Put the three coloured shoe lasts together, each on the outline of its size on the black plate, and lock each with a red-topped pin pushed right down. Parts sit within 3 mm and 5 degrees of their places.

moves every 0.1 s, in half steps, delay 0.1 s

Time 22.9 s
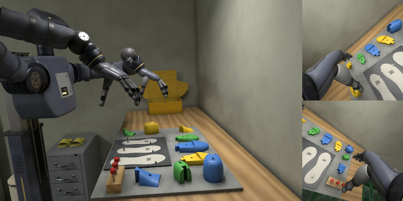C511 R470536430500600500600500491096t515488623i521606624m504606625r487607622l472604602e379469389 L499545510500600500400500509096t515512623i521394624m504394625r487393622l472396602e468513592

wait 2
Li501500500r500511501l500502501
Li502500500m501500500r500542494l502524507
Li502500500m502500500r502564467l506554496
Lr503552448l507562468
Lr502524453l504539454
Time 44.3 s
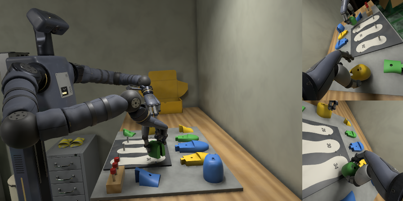C511 R493583453501600500569499572040t515519624i525574625m507575625r490543556l478542551e413542388 L494582543500600500465500594073t515497624i524409625m507409625r490460566l479461560e442530631

R450490596500462500500
R451492594500462500500
R451492594500462500500
R449492593500462500500
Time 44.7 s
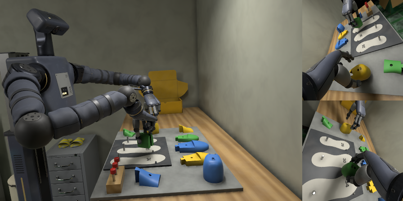C511 R483582474502600499545500589040t515519624i525574625m507575625r490543556l478542551e420545394 L494582543500600500465500594073t515497624i524409625m507409625r490460566l479461560e442530631

R449490595500464500500 L500500500
R449490595500464500500t505536488m499481494
R451490594501462498500
R451492594501462498500
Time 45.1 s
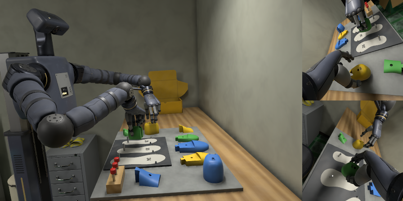C511 R472580495503600500519500598040t516519624i525574625m506575625r490543556l478542551e430549404 L494582543500600500465500594073t515497624i524409625m507409625r490460566l479461560e442530631

R458498579500468500500
R471510556500478500500
R485514531500488500500
R493508510
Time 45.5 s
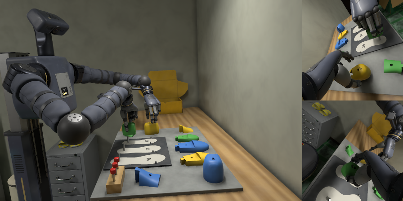C511 R465581508503600500501500600040t517519624i525574625m506575625r490543556l478542551e437552413 L494582543500600500465500594073t515497624i524409625m507409625r490460566l479461560e442530631

hold
hold
hold
R500502500
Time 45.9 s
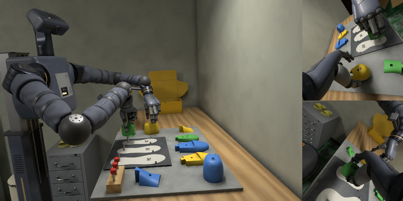C511 R465581508503600500501500600040t517519624i525574625m506575625r490543556l478542551e437552413 L494582543500600500465500594073t515497624i524409625m507409625r490460566l479461560e442530631

R501506498501498504500
R501510498
R500510500499498502500
R500510500
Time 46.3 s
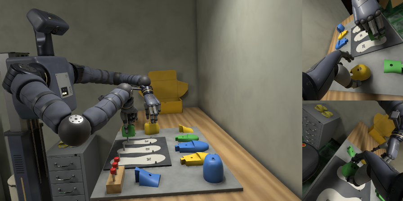C511 R465583508501600500500500600040t517519624i525574625m506575625r490543556l478542551e436553413 L494582543500600500465500594073t515497624i524409625m507409625r490460566l479461560e442530631

R500510500
R500510500
R500512500
R500512500t502536488i497481495
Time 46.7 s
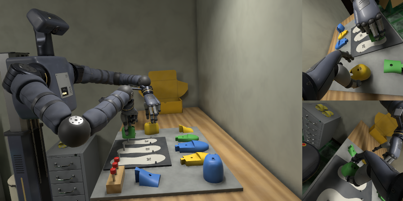C511 R465586508501600500499500600040t517519624i525574625m506575625r490543556l478542551e436554414 L494582543500600500465500594073t515497624i524409625m507409625r490460566l479461560e442530631

R498510499
R500510500
R500510500
R500510500
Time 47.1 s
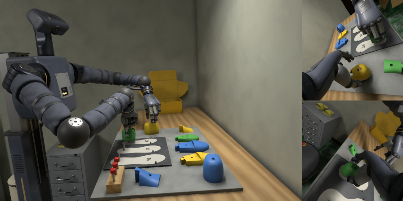C511 R465588508501600500499500600040t516519624i524574625m506575625r490543556l478542551e435555414 L494582543500600500465500594073t515497624i524409625m507409625r490460566l479461560e442530631

R500510500
R500510500
R500510500e499498498
R500510500
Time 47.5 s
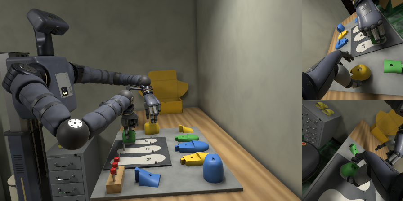C511 R465591508501600500499500600040t516519624i524574625m506575625r490543556l478542551e435555413 L494582543500600500465500594073t515497624i524409625m507409625r490460566l479461560e442530631

R501510498
R498508499
R500504500
hold
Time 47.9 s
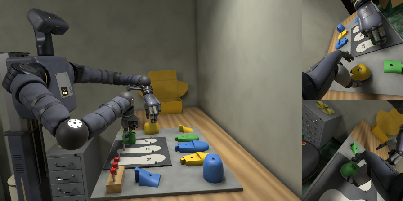C511 R465592508501600500499500600040t516519624i524574625m506575625r490543556l478542551e434555413 L494582543500600500465500594073t515497624i524409625m507409625r490460566l479461560e442530631

hold
Rt501528492i498485497m500486496
Rt500510498i499495499m500495499
Rt500499500i500501500m500501500
Rt500498500i500502500m500502500
Rt500497500i500503500m500503500
Rt500497500i500504500m500504500
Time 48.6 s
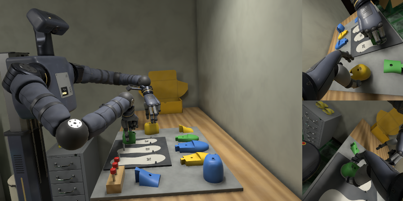C511 R465592508501600500499500600046t516516624i525577625m506577626r490543556l478542551e434555413 L494582543500600500465500594073t515497624i524409625m507409625r490460566l479461560e442530631

Rt499493500i499507500m500506500r500499502l501498502
Rt499496500i499505500m500503500r500498506l500499503
Ri499501500r500499504l501498506
Rt500501500i500499500r500499503
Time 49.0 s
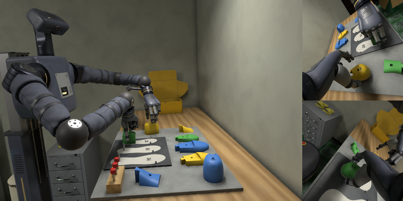C511 R465593508501600500499500600056t515511624i524583625m506582626r490541561l478540554e434556413 L494582543500600500465500594073t515497624i524409625m507409625r490460566l479461560e442530631

Rt500501500r500500502l500500503
Rl500500502
Rr500500502l500500502
Rm501500500r500500502
Rr500500502
R498496499r500500502 L498502499
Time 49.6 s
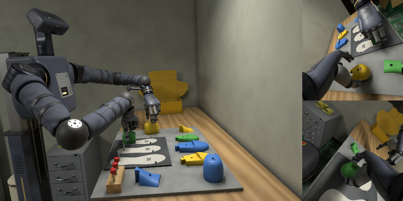C511 R465592508501600500499500600054t515512624i524582625m506582626r490541564l479539559e434556413 L494582543500600500465500594073t515497624i524409625m507409625r490460566l479461560e442530631

R498476499 L496518501
R503452497500502500500t500498500i500502500m500502500 L491534502501502498500i500501500
R518440480498512499500r500499501 L493542502
R537442459496524499500t500496500i500504500m500504500 L496542501t500497500i500503500m500503500
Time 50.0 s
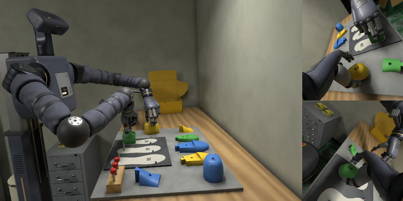C511 R467584506501600499503501600056t515511624i524583625m507583626r490541565l479539559e436552412 L493588544500600500466500594073t515497624i524410625m507409625r490460566l479461560e441532631

R554464439497534497500t500496500i500504500m500504500 L500536500t500493501i500503501m500502500r500500499
R567486424497542497500t500496500 L500526500t500495501i500505501m500503500r500499500
R572496419495546496500t500496500i500504500m500504500 L500512500t500489500i500512500m500510500r500499500
R572496419495548494500t500496500 L498504499t500490500i500510500m500512500r500500501
